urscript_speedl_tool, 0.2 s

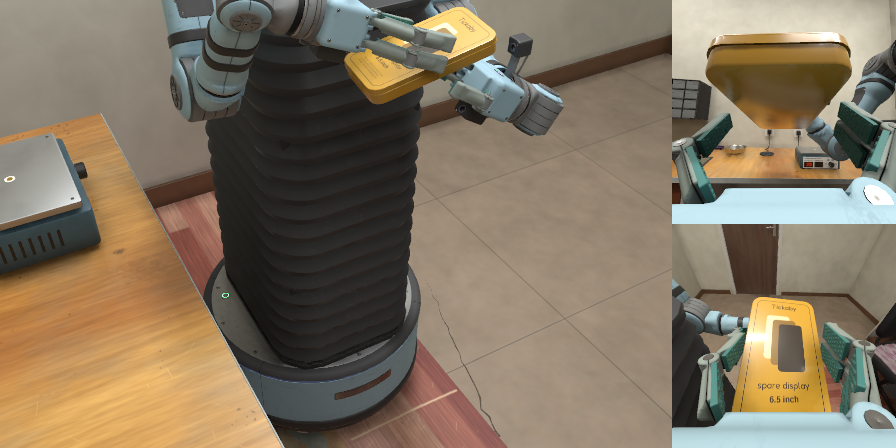R 104 376 813, 88 36 30, 35 -9 -93, 92. L 114 412 820, -77 -51 -37, -41 -5 91, 120. Camera 635, 0 64 77, 100 0 0

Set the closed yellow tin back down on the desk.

speedl(in_tool([0.003, 0.001, -0.002, 0.00, 0.00, 0.00]), a=5) # right
rq_move(97) # right
speedl(in_tool([0.006, 0.000, -0.083, 0.00, 0.00, 0.00]), a=5) # left
rq_move(0) # left
